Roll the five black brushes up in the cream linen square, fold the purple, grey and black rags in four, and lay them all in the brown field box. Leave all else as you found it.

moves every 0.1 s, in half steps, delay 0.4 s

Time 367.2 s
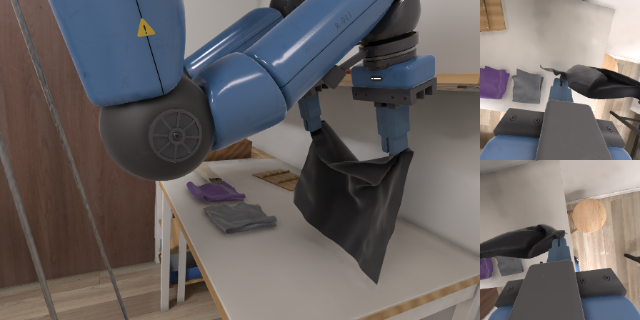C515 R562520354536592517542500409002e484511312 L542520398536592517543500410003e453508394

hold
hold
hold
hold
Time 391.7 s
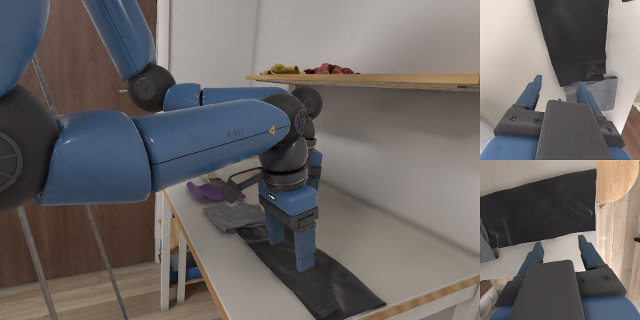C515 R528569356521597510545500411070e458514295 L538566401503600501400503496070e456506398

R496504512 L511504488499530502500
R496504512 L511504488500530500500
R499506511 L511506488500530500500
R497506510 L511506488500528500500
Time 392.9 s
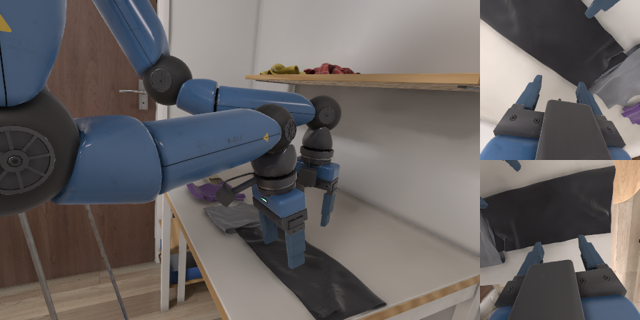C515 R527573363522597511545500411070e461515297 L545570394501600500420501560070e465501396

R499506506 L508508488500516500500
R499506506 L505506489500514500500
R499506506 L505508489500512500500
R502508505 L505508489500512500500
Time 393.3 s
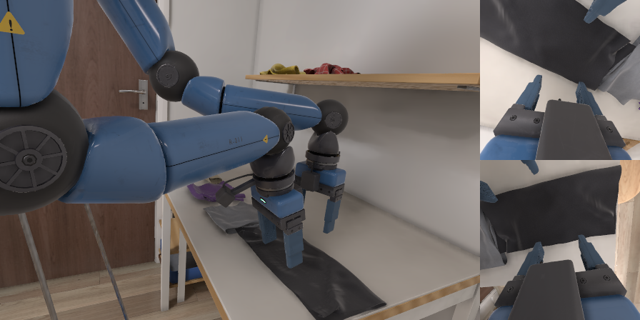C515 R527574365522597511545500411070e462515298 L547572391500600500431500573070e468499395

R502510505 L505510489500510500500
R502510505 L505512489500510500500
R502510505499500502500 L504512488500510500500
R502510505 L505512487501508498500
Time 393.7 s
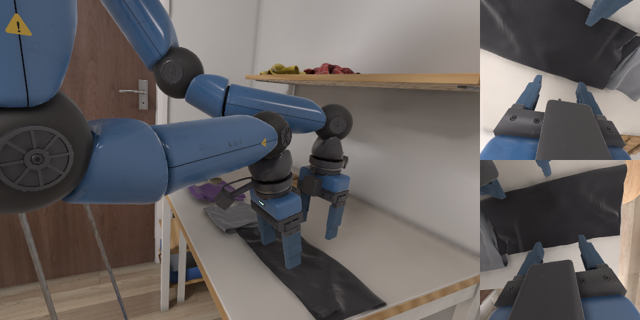C515 R527576367523597512545500411070e462515298 L549574388500600500440500580070e471497394

R502510505499500502500 L503514486500508500500
R502510505 L502514487500508500500
R503510504499500502500 L501514489500506500500
R503510504 L503512490500506500500
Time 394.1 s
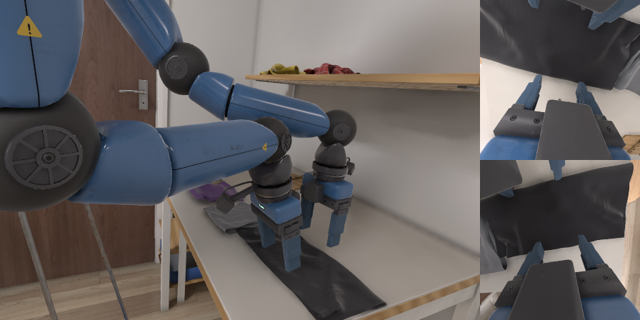C515 R527578368522597511545500411070e463515300 L550577386500600500446500584070e473495392

R501508503499500502500 L502510492500506500500
R501506503 L500508491500504500500
R499504502 L501506494500502500500
R499502502
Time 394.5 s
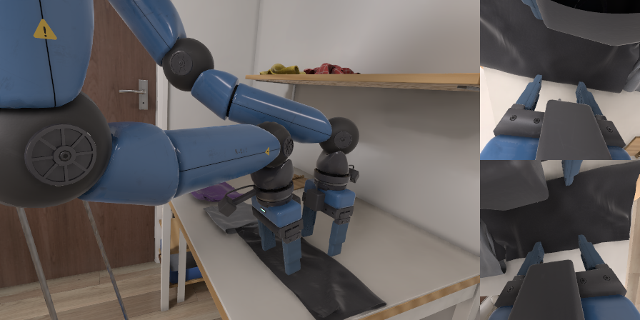C515 R528581369521597511545500411070e465515301 L551580383500600500451500587070e476493391

R500502500 L498502499500502500500
L498500499
hold
hold
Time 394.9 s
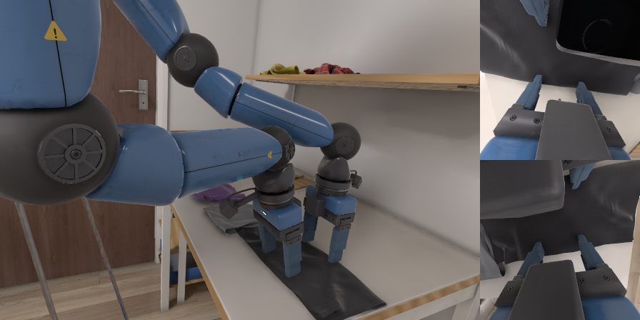C515 R528582370520597510545500411070e466515302 L551582381500600500454500589070e478491390

L500502500
R500504500 L498510499
R500510500 L498518499
R500508500 L498516499
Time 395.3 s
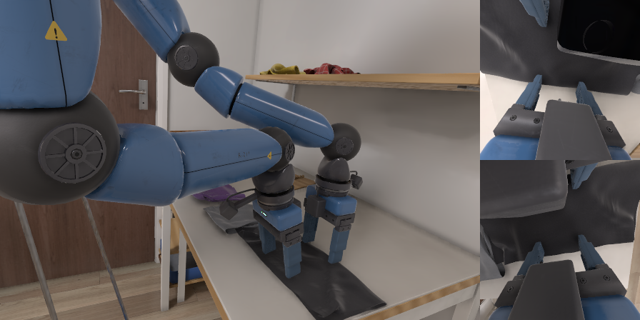C515 R528583370520597510545500411070e466515302 L551582381500600500455500589070e478491390

R502504501 L500510500
L500508500
R500502500 L500510500
R502504501
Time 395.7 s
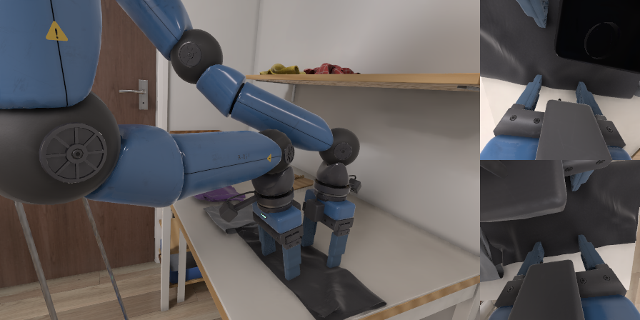C515 R528584370520597510545500411070e466515303 L551585381500600500455500589070e480490390

L497508501
R502506501
R502506501500500500492 L497508501500500500492
hold
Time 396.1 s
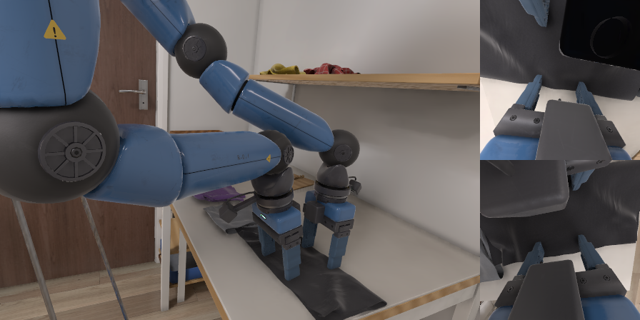C515 R528584370521597510545500411070e466514303 L551585381500600500455500589070e482487389

hold
hold
hold
hold
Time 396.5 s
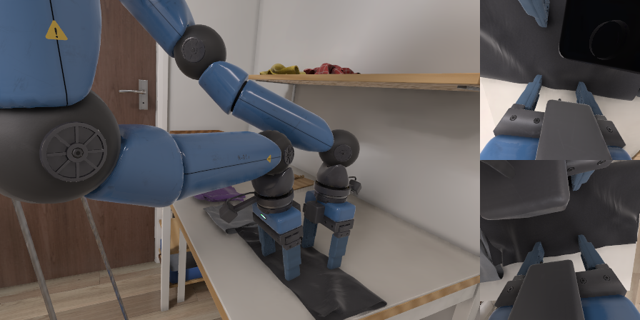C515 R528584370520597510545500411070e466514303 L551585381500600500455500589070e482488389

R501506498499500502493 L497508501500500500493
hold
hold
L497510501
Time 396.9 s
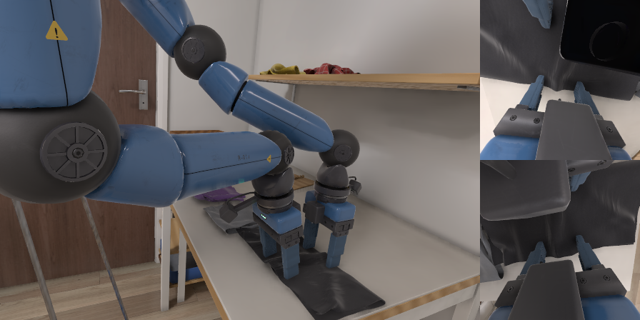C515 R528584370520597510545500411062e466515303 L551585381500600500455500589062e482488389

R500506500500500500492 L497508501500500500493
hold
hold
hold
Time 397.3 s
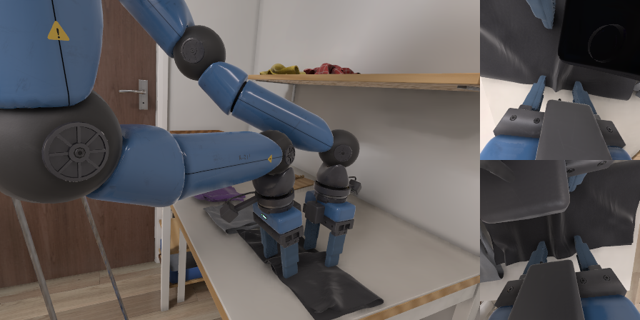C515 R528584370520597510545500411056e466514303 L551585381500600500455500589055e481488389

R502506501500500500493 L497510501500500500492
hold
L497508501
hold
R501506498500500500493 L497508501499500502493
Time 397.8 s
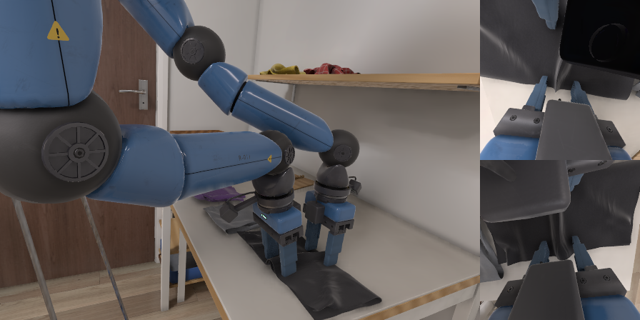C515 R528584370520597510545500411048e466515303 L551585381501600500455500589049e481488389

hold
hold
hold
R500506500500500500493 L497508501500500500493
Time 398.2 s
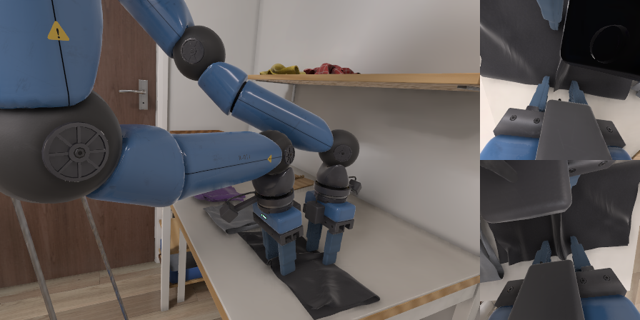C515 R528584370520597510545500411035e466514303 L551585381501600500455500589035e481488389

hold
hold
hold
R501506498499500502492 L497508501500500500492
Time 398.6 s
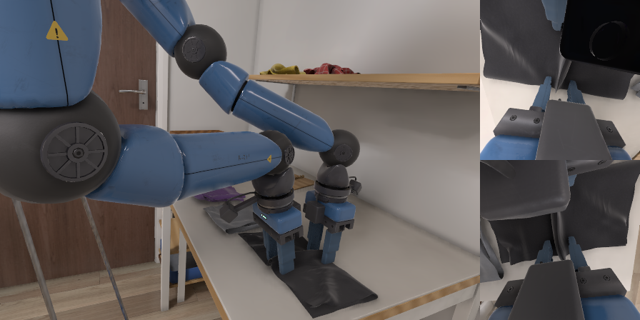C515 R528584370520597511545500411029e466515303 L551585381500600500455500589029e482488389

hold
hold
hold
R500506500500500500492 L497508501500500500493
hold
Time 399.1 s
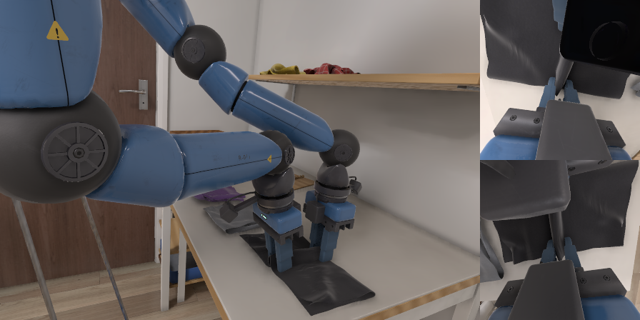C515 R528584370520597510545500411020e466515303 L551585381500600500455500589021e482488389

hold
L497506501
R501508498500498500494 L497506501500500500494
hold
R501506498 L497508501500500500495
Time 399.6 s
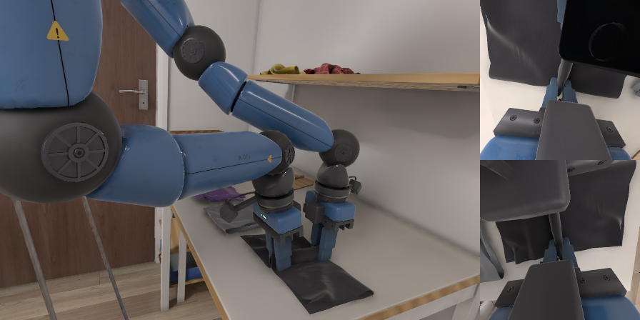C515 R528584370520597511545500411014e466514303 L551585381501600500455500589014e481488389

L497508501500500500495
hold
L497508501
hold
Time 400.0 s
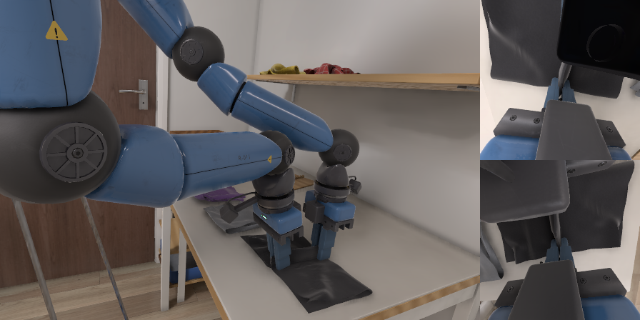C515 R528584370520597511546500411007e466515303 L551585381501600500455500589006e481489389

L497510501499500502490
hold
R500508500 L497508501
hold
hold
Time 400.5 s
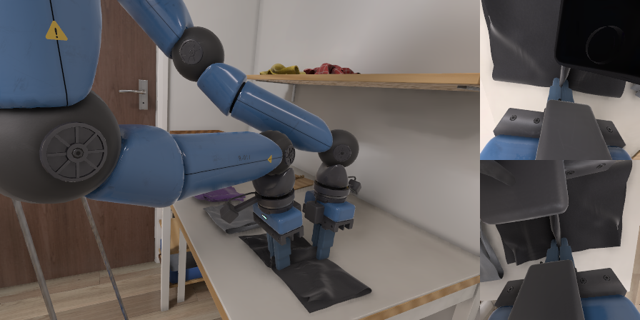C515 R528584370520597511546500411007e466515303 L551585381501600500455500589005e481489389

R500506500
hold
hold
hold
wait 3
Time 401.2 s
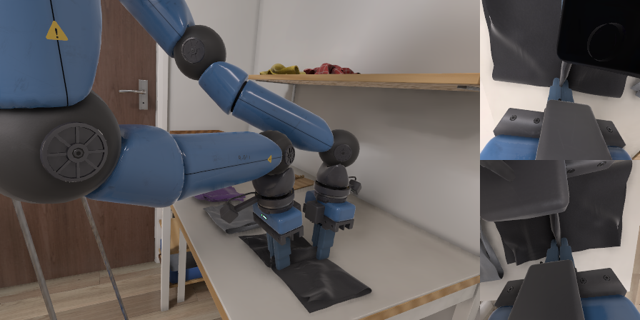C515 R528584370520597511546500411007e466515303 L551585381500600500455500589004e481488389

R500508500
hold
hold
R500506500
hold
hold
hold
hold
hold
R500508500
hold
R500506500
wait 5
R500508500
hold
hold
R500506500
hold
hold
hold
hold
R500508500
hold
hold
R500506500
hold
hold
hold
hold
R500508500
hold
